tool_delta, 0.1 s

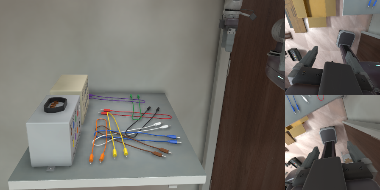R 378 176 1139, 0 100 0, 13 0 99, 94. L 378 149 615, 0 100 0, 13 0 99, 94. Base. Camera 524, 1 34 94, 100 -4 0

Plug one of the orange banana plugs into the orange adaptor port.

R500501500500500500460 L500500500500500500460
